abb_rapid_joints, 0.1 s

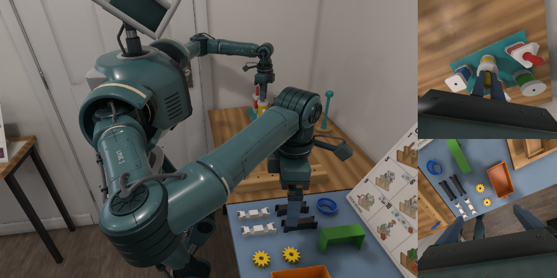R joints 95 65 -83 112 -84 100 -133, 413 -298 246, 0 0 -100, 0 -100 0, 110. L joints 78 80 -82 98 -92 87 -7, 409 456 143, -1 -1 -100, 42 91 -2, 13. Torso joints 409. Base. Camera 324 -721 660, -13 84 -53, 99 11 -7
T_ROB_R: MoveAbsJ [94.7,65.2,-82.5,111.9,-83.8,99.9,-132.6], vmax, fine, tool0;
T_ROB_R: g_MoveTo 110.0;
T_ROB_L: MoveAbsJ [78.2,80.3,-82.4,98.2,-91.6,86.8,-7.1], vmax, fine, tool0;
T_ROB_L: g_MoveTo 13.2;
Set_torso [408.7];
Set_base [0.0,0.0,0.0];

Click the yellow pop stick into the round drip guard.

T_ROB_L: MoveAbsJ [77.8,80.3,-82.5,98.2,-91.6,86.3,-7.1], vmax, fine, tool0;
T_ROB_L: g_MoveTo 0.2;
